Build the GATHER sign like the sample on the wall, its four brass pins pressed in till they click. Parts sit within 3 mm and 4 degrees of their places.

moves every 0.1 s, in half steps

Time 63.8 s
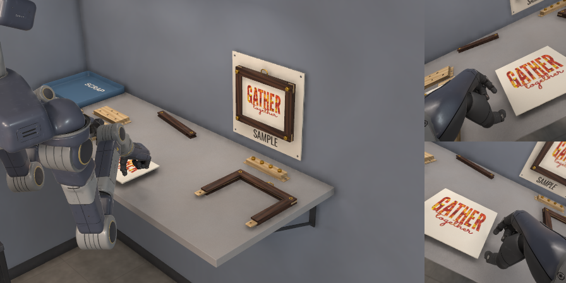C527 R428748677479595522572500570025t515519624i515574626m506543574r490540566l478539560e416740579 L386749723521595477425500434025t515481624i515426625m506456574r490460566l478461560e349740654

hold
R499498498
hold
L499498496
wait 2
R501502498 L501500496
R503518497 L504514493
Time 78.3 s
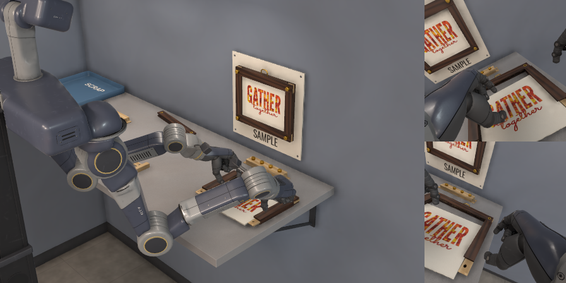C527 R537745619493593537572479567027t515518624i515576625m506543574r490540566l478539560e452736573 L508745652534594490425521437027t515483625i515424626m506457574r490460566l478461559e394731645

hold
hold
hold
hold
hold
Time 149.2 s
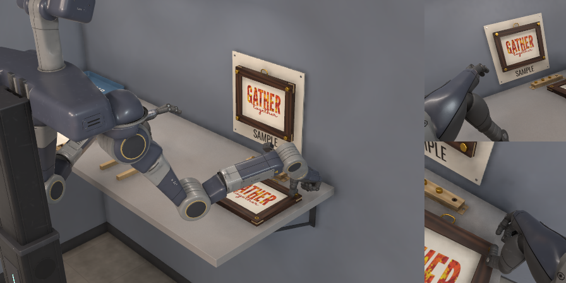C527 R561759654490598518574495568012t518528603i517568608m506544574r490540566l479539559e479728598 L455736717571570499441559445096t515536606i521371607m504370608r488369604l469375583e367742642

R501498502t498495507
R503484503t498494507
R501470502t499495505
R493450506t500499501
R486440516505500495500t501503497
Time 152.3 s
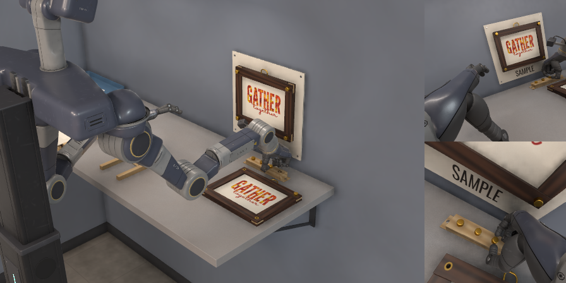C527 R542760694486598515574500568008t518530606i518562608m506544574r490540566l479539559e475721613 L455736717571571499441559445096t515536606i521371607m504370608r488369604l469375583e367742641

Rt500502500i500495500
Rt500503500i500495500
Rt500503500i501495500
Rt500501500i500499500
Rt501503498i501496497m500500499r500500499l500500499
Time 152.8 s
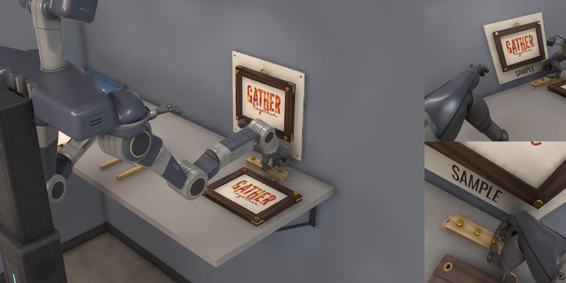C527 R542760694486598516574500568003t517532607i518558609m506544574r490540566l479539559e475721613 L455736717571571499441559445096t515536606i521371607m504370608r488369604l469375583e367742641

Rt501507496i502493495m500500497r500500497l500500497
Rt501510495i502490494
Rt500507496i501492495m500500497r500500497
Rt500503498i500494497m500500497r500500497l501501498
Rt500502499i501495498m500500497l501501498
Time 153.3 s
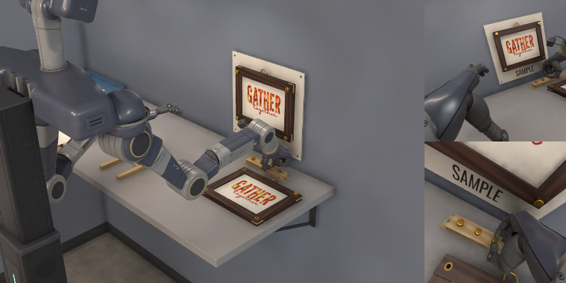C527 R542760694486598515574500568002t518534606i518558608m506544570r490540562l479540556e475721613 L455736717571571499441559445096t515536606i521371607m504370608r488369604l469375583e367742641

Rm500500497r500500497l501501498
R499498498m500500497r500501497l500500498
R498492499m500500497l500500498
R498484499
R498474499m500500497r500501498l500501498
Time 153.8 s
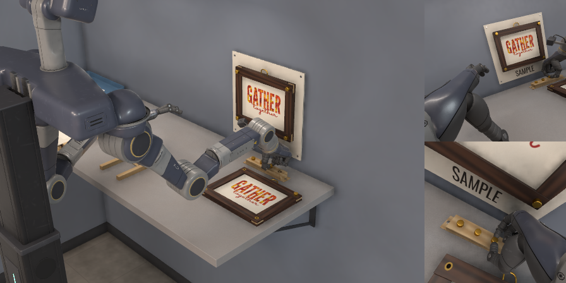C527 R542759694486598515574500568002t518534606i519558608m506544566r490541558l478540553e475721613 L455736717571571499441559445096t515536606i521371607m504370608r488369604l469375583e367742641

R498468499
R489462497
R478460494m500501499r500501499l500501499
R454472490
R432488485503500497500
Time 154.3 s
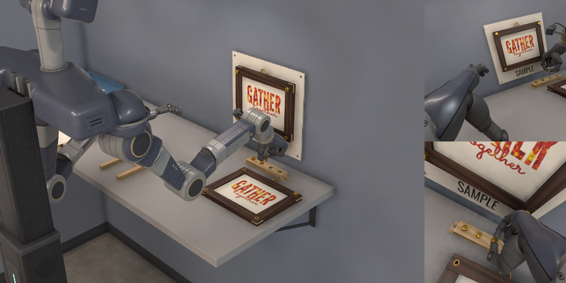C527 R537750693486598516574499568003t518534606i519558608m506545563r490542556l478542551e473723613 L455736717571571499441559445096t515536606i521371607m504370608r488369604l469375583e367742641

R421500482i500495497r500501499
R426502485503500497500t500504498i500494496
R451506495t500505497i501493496
R480512501t500504498
R495510503t500502498i501495497
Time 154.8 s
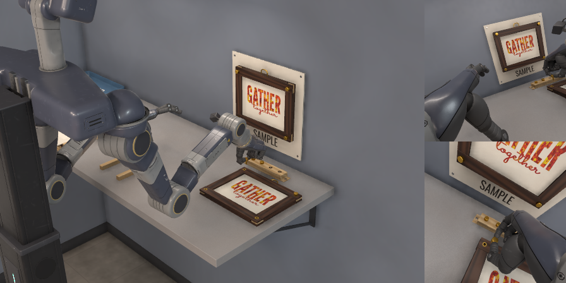C527 R521752691489598518574496567003t518534606i518558608m506545563r490543556l478542551e463731606 L455736717571571499441559445096t515536606i521371607m504370608r488369604l469375583e367742641

hold
hold
Rt500502499
hold
hold
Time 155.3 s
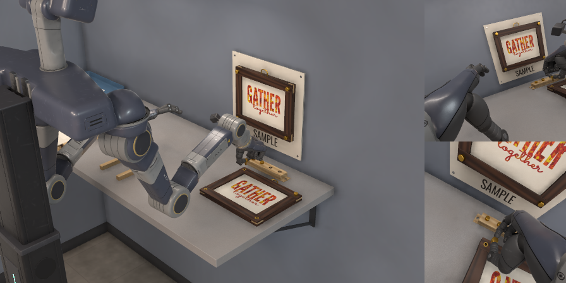C527 R521752691489598518574496568003t518534606i518558608m506545563r490543556l478542551e463731606 L455736717571571499441559445096t515536606i521371607m504370608r488369604l469375583e367742641

R501500498
hold
hold
hold
R495506503
R489516507
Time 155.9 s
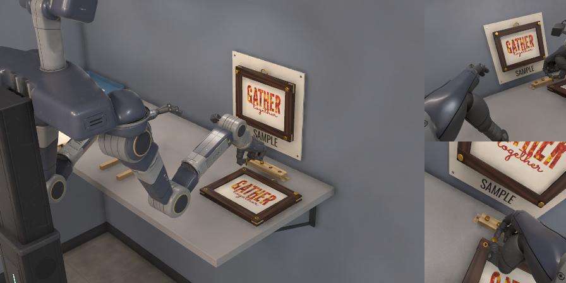C527 R521753691489598518574496567003t518534606i518558608m506545563r490543556l478542551e463731606 L455736717571571499441559445096t515536606i521371607m504370608r488369604l469375583e367742641

R491518505
R496514501
R498510501
R498510499
R499508496
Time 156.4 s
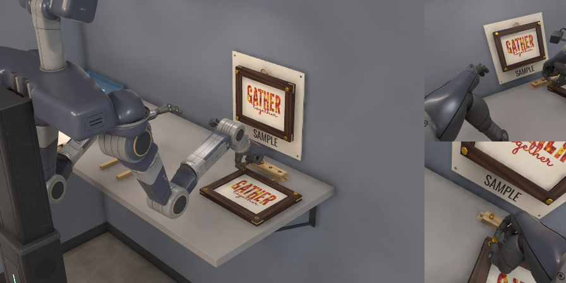C527 R520757692489598518574496568003t518534606i518558608m506545563r490543556l478542551e462732606 L455736717571571499441559445096t515536606i521371607m504370608r488369604l469375583e367742641

R499506498
R499504498
hold
hold
hold
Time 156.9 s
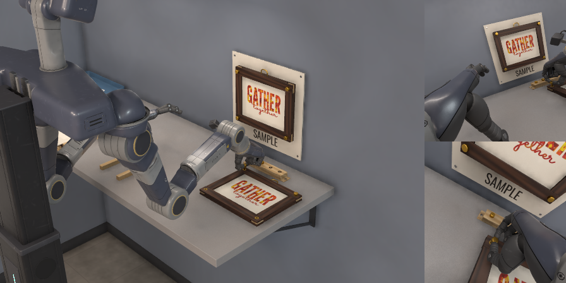C527 R520758692489598518574496568003t518534606i518558608m506545563r490543556l478542551e462732605 L455736717571571499441559445096t515536606i521371607m504370608r488369604l469375583e367742641

hold
R497500497
hold
R497502497
R499506496t500503498i501494497
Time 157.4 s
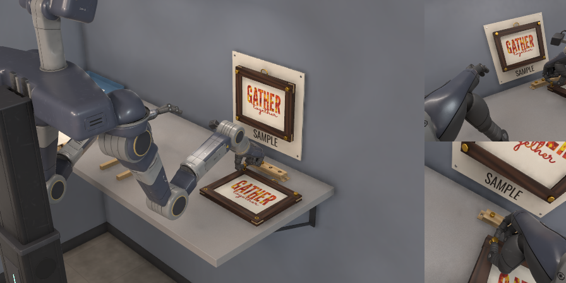C527 R520758692489598518574496567003t518534606i518558607m506545563r490543556l478542551e462732605 L455736717571571499441559445096t515536606i521371607m504370608r488369604l469375583e367742641

R499508496t500504498i501493497
R497508497t500505497i502492496
R497508497t500506497i502491496
Rt500505498i501493497
Rt500502499i500497499
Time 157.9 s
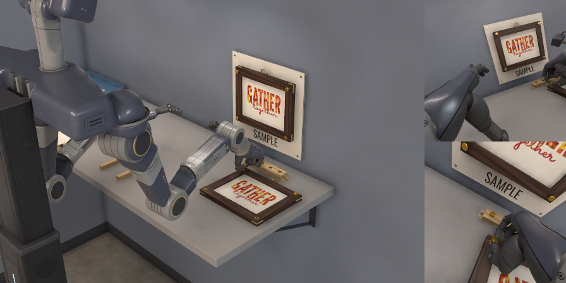C527 R520759692489598519574496567002t518534606i519558607m506545563r490543556l478542551e461732605 L455736717571571499441559445096t515536606i521371607m504370608r488369604l469375583e367742641

Rt500499500i499501500
Rt500497500i500502500
R499504498t500495502i499503500
Rt500495501i500504500
Rt499495500i499507500m500499505r500498504l501498503
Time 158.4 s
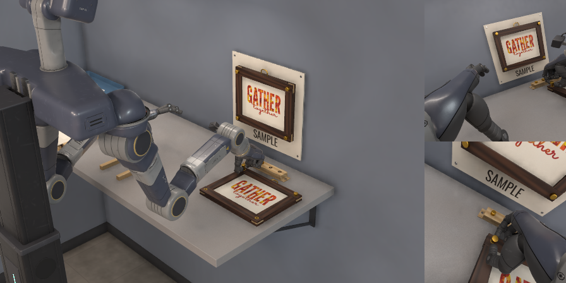C527 R520760692488598518574496568009t518529607i518562608m506545563r490543556l478542551e461732605 L455736717571571499441559445096t515536606i521371607m504370608r488369604l469375583e367742642

Rm500498507r500499503l501497504
Rm500498508r500498507l500498504
Rt500499500i500502500m500500506r500499504
Rm500501504l500500502
Rm500501503r500500502
